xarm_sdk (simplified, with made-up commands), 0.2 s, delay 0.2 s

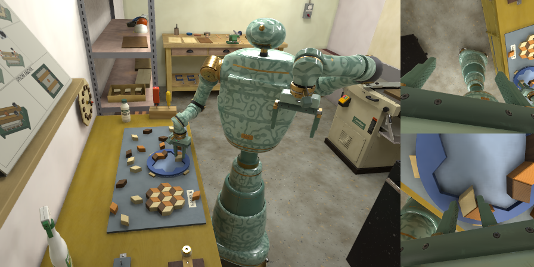R 213 -336 57, 0 0 -100, 2 -100 0, 35. L 481 200 502, 0 0 -100, 0 -100 0, 110. Base. Camera 1299 205 935, -80 -31 -52, -39 92 4
right.set_servo_cartesian([213.5, -335.8, 57.0, 179.8, -0.2, 1.1])
right.set_gripper_position(271)
left.set_servo_cartesian([481.0, 200.0, 502.4, -180.0, 0.1, 0.0])
left.set_gripper_position(850)
base.move(0.0, 0.0, 0.0)

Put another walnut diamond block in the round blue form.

right.set_servo_cartesian([220.8, -366.8, 81.0, 179.9, -0.1, -1.7])
right.set_gripper_position(348)
left.set_servo_cartesian([480.9, 200.0, 502.5, -180.0, 0.1, 0.0])
